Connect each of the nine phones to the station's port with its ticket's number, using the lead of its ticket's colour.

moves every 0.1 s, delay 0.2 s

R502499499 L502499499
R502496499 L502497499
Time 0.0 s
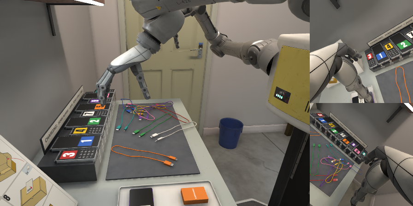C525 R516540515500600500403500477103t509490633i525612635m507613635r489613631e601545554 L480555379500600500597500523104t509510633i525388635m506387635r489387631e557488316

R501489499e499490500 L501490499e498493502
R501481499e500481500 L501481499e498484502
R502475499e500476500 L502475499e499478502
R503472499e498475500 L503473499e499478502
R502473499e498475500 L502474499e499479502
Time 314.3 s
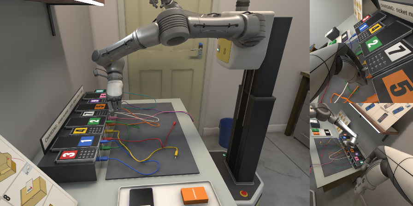C525 R506493571513598488429500430012t516531622i518571624m507547580r489544571e538498657 L454603443498600500484500599000t518458622i519439623m507451568r489453560e517512431

Lt503476488
L501499499t503476488
Lt503476488
L500499499t503476488
L498499499t503476488
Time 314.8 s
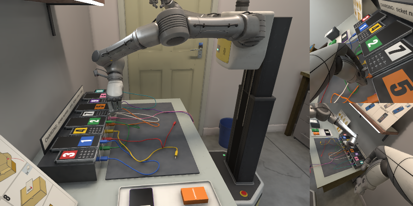C525 R506493571513598488429500430012t516531622i518571624m507547580r489544571e538498657 L454603443499600500484500599000t518458622i519439623m507451568r489453560e517512431

L497499499t503476488
L495499499t503476488
L494500499t503476488
L493500499t503476488
L493500499t503476488
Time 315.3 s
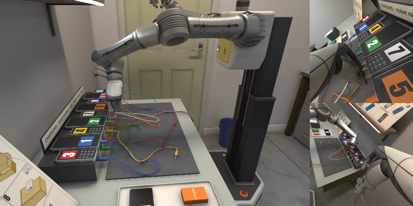C525 R507492571512598488429500430012t516531622i518571624m507547580r489544571e538498657 L454603443499600500484500599000t518458622i519439623m507451568r489453560e517512431

Lt503476488
Lt503476488
Lt503476488
Lt503476488
Lt501484493i503515492
L499499500t500496499i500504499
L501499500t500501500i500499500
hold
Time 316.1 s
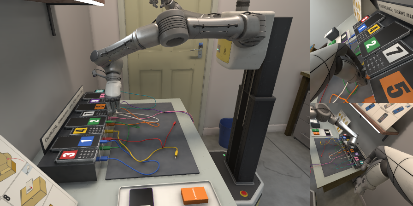C525 R507493571513598488429500430012t516531622i518571624m507547580r489544571e538498657 L453603443499600500484500599000t518458622i519439623m507451568r489453560e516513432

Lt500501499i500500499
Lt500501500i500500499
Lt500504500i500497500
Lt499506500i499495500m500501505r500502504
Lt499505500i499495500m500501506r500503507
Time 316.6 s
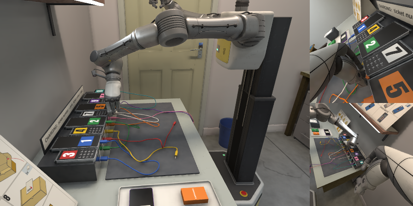C525 R506493571513598488429500430012t516531622i518571624m507547580r489544571e538498657 L452603443499600500484500599000t518460622i519437623m507451568r489453560e516512432

Li500498500m500500506r500503507
L502499499m500500506r500501506
Li500501500m499500506r500500504
Lm499501505r500500503
Lm500500502
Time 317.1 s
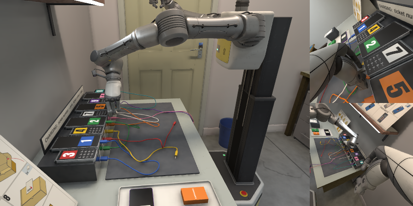C525 R506493571513598488429500430012t516531622i518571624m507547580r489544571e538498657 L453603443499600500484500599008t517466622i518432623m507452575r489457568e516512432

Lm500500501
L505491500m500500501
L511481501
L522475501500505500500
L535476501500512500500
